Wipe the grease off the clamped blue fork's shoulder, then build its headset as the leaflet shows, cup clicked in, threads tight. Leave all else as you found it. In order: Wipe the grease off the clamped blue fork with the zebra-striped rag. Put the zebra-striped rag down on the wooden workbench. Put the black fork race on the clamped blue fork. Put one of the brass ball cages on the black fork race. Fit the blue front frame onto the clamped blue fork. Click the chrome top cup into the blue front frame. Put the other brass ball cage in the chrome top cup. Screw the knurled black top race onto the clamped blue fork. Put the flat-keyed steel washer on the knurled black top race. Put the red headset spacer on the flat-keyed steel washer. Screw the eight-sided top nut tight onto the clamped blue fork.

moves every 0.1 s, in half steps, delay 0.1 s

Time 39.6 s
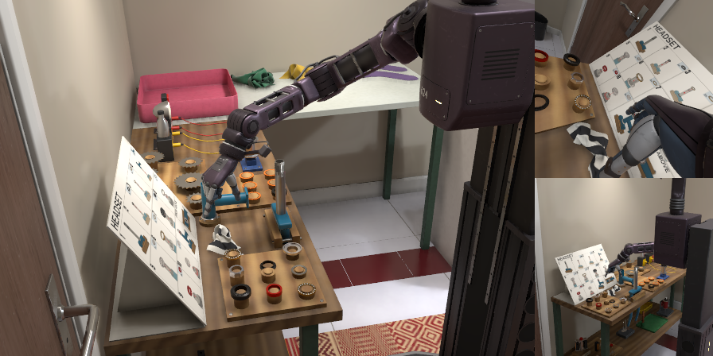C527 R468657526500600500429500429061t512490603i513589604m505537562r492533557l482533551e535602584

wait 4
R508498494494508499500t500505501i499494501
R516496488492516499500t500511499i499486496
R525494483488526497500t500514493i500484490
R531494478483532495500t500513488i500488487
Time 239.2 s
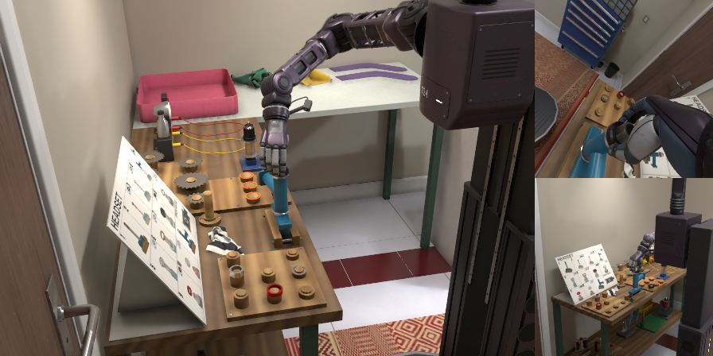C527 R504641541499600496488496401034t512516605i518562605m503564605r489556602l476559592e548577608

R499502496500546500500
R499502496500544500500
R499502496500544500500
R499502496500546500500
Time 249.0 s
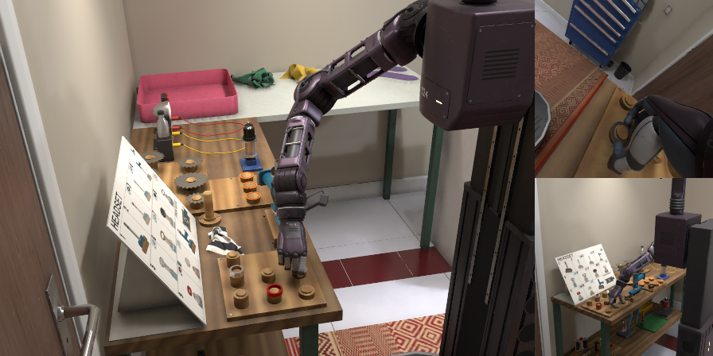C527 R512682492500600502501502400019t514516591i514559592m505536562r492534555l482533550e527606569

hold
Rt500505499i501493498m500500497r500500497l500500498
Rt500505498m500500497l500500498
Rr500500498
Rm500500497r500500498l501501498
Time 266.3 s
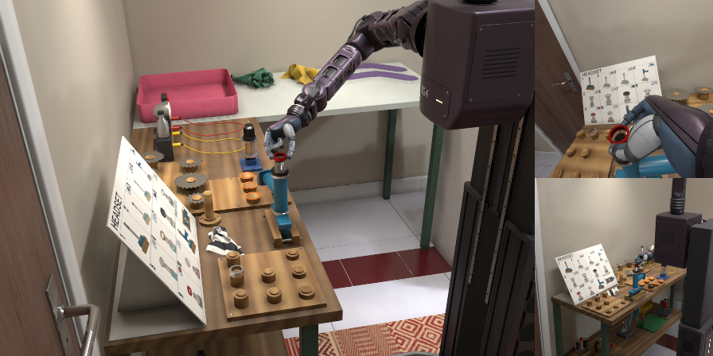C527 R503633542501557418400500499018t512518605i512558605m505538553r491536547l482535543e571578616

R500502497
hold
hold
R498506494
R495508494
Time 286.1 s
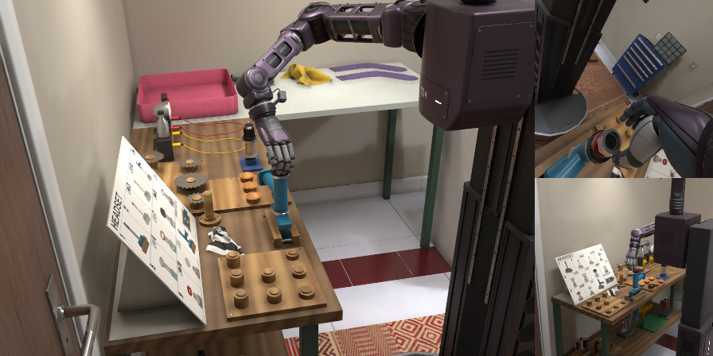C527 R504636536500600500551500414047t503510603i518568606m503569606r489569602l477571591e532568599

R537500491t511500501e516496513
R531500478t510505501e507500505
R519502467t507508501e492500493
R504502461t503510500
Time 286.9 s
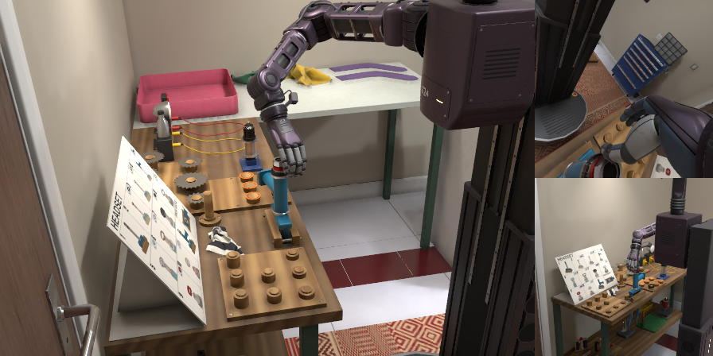C527 R510636531500600500550500414043t523513604i518568606m503569606r489569602l477571591e531567598

R466504522t489495500
R478506533t489489501
R496506539t493484502
R514506537t499481502
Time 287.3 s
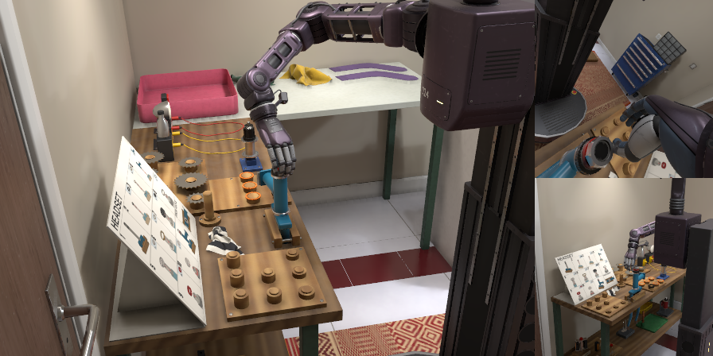C527 R504635533500600500551500414032t509524602i518568606m503569606r489569602l477571591e530567597

R528504526t504484501
R539502510t509490501
R539500492t510497501
R531500478t508502501
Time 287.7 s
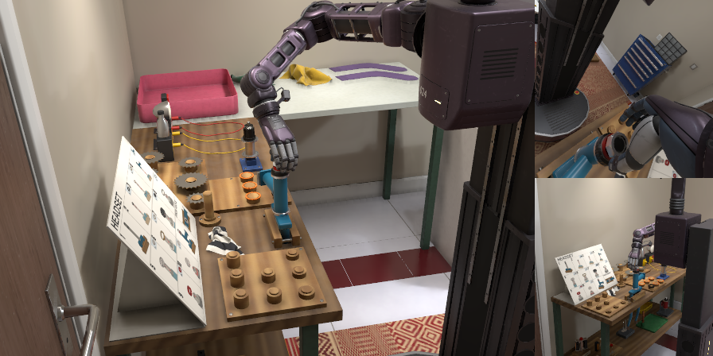C527 R507636538500600500551500414054t507502604i518568606m503569606r489569602l477571591e534567601

R517502466t505506501
R501502463t502508500
R485502466t498511500e477498480
R473502473t494512500e474498477
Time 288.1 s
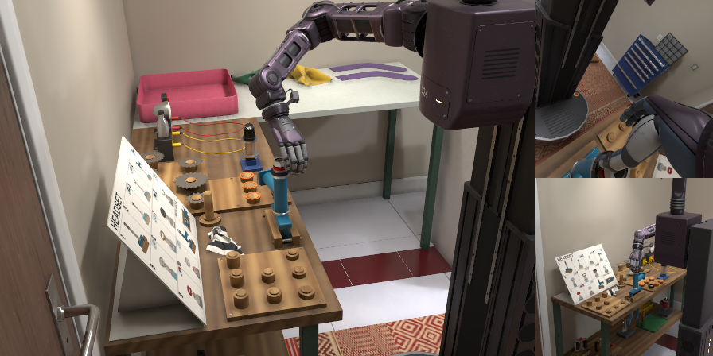C527 R511636534500600501551500414056t520500604i518568606m503569606r489569602l477571591e534567600

R463502486t493509500e481498482
R458504502t490503500e488500489
R465504520t488497500e500500500
R475506533t487491501e505496506
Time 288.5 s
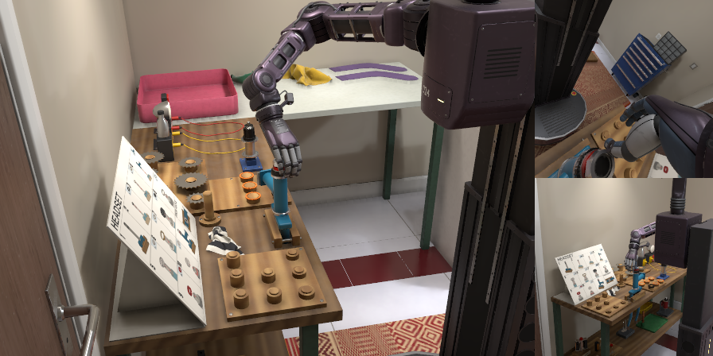C527 R507635530500600500550500414035t520521603i518568606m503569606r489569602l477571591e530567597

R494506541t490485502e514496514
R511506540t496481502e526498523
R528504526t503483501e526498523
R539502510t508489501
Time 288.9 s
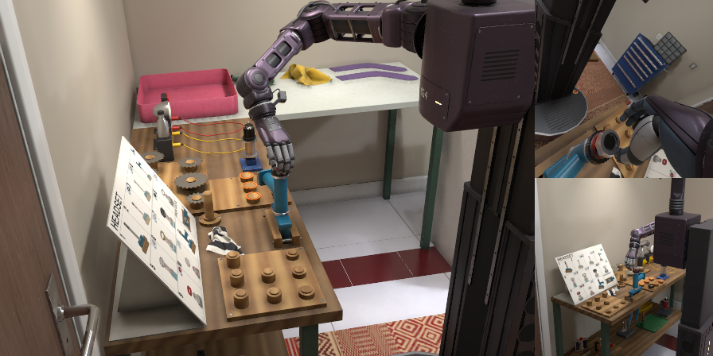C527 R504636536500600500551500414043t501513603i518568606m503569606r489569602l477571591e532567599

R539502492t511496501
R532500479t511502501
R518502468t509507501
R503502462t505510500
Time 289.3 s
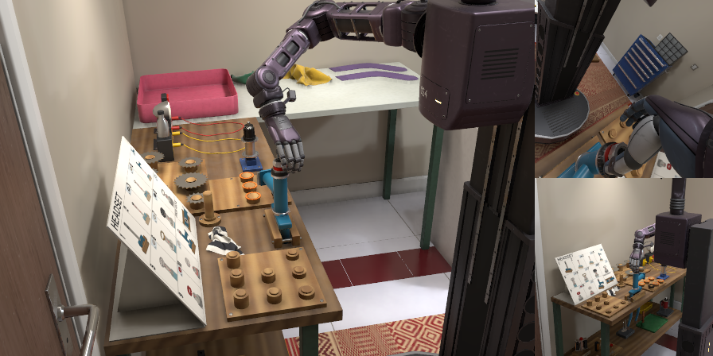C527 R510636537500600500551500414058t511498604i518568606m503569606r489569602l477571591e535567601

R487500464t500512500
R472500471t495513500
R463502486t493510500
R458504502t491503500
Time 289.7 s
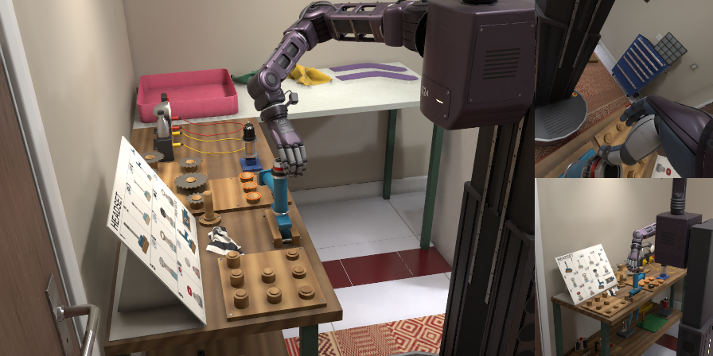C527 R510636531500600500550500414045t524511604i518568606m503569606r489569602l477571591e531567598

R466506522t489497501
R478506533t488491501
R496506539t490485502
R510506541t496481502
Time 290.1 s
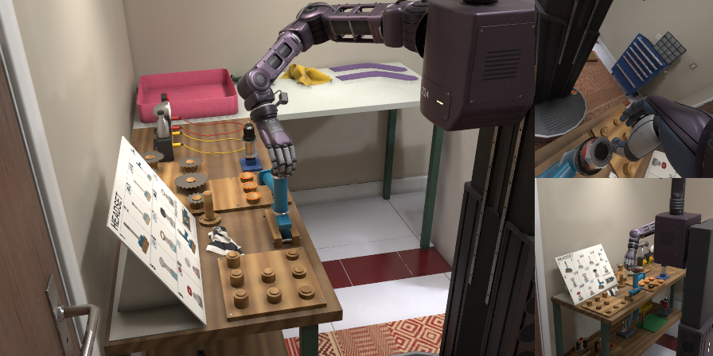C527 R504636532500600500551500414031t511525602i518568606m503569606r489569602l477571591e530568597

R508506539t502482502
R502504534t509488501
R495500519t509496501
Rt506503500
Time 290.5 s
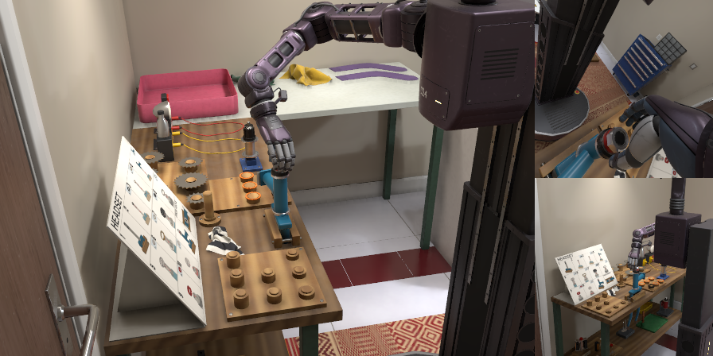C527 R504636540500600500551500414051t507505604i518568606m503569606r489569602l477571591e534568600

Rt503506500
hold
hold
hold
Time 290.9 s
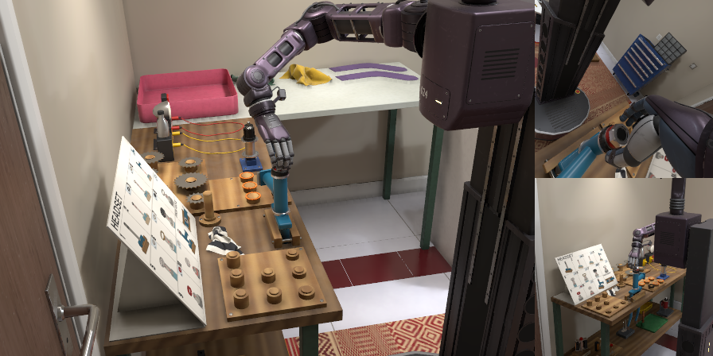C527 R504636541500600500551500414048t512508604i518568606m503569606r489569602l477571591e534568600

R523500490
R539500479e510490510
R544502472
R533502468t500501500
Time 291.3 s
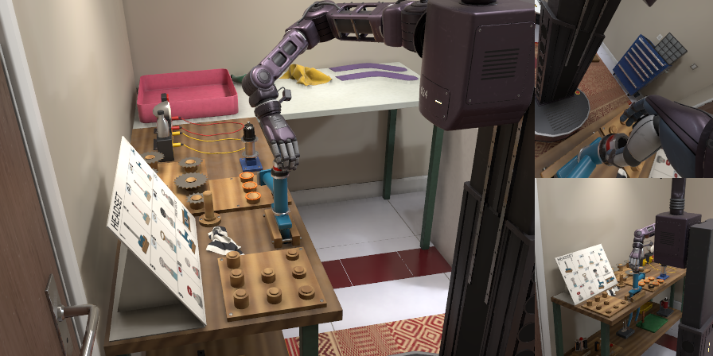C527 R508636539500600500551500414049t513507604i518568606m503569606r489569602l477571591e535567601

R518502462t500505500
R503502459t498508500
R484500461t496509500
R472502468t492509500
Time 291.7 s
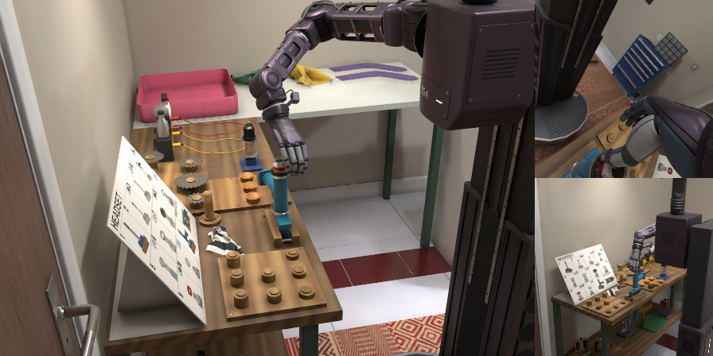C527 R511636533500600501550500414049t520508604i518568606m503569606r489569602l477571591e533567600

R468502469t490504500
R469504474t490499500
R465504492t495496500
R461502516t501495500
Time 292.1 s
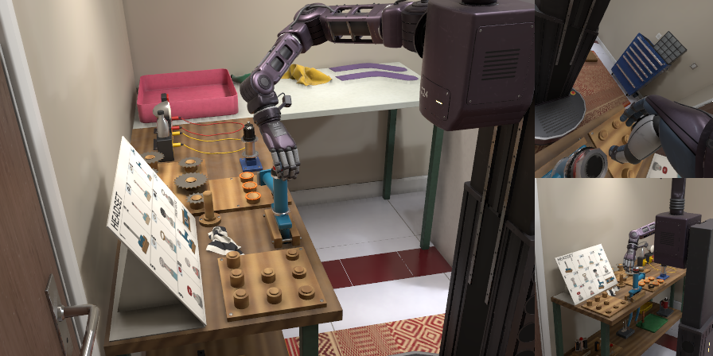C527 R506636528500600500551500414041t510515604i518568606m503569606r489569602l477571591e529568595

R469500538
R484500551t503497500
R508500555e528488529
R526502548
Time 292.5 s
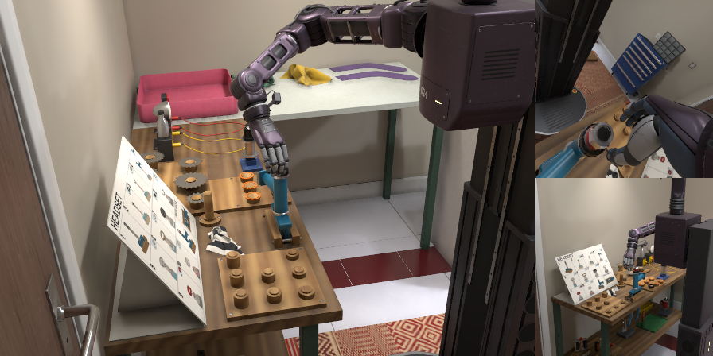C527 R500636535500600500551500414046t512511604i518568606m503569606r489569602l477571591e529568596

R524500530
hold
hold
hold
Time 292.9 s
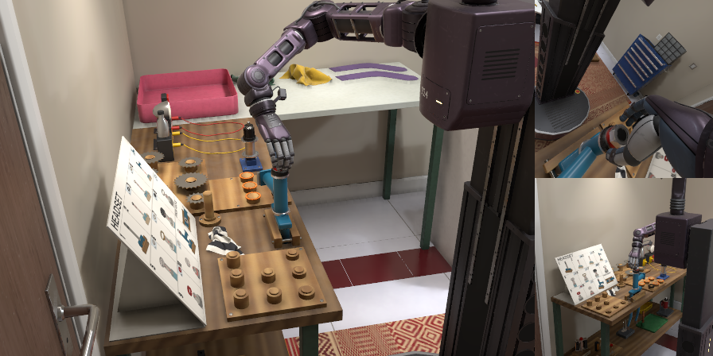C527 R504636541500600500551500414046t513510604i518568606m503569606r489569602l477571591e534567600

R500502497
hold
hold
R523502490
R539502479
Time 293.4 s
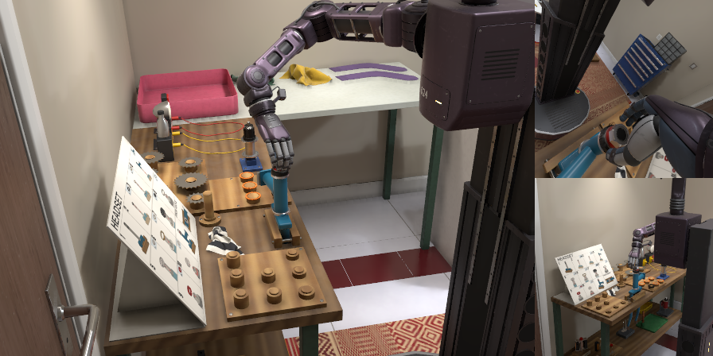C527 R504636541500600500551500414046t513510604i518568606m503569606r489569602l477571591e534567600

R544502472
R533500468
R518500462
R503502459t498508500
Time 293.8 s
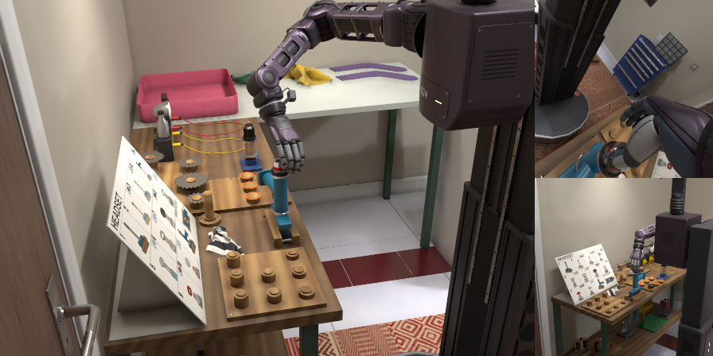C527 R510636538500600500551500414052t513505604i518568606m503569606r489569602l477571591e535567601

R486502463t496509500
R471502470t492510500
R462502484
R455502498
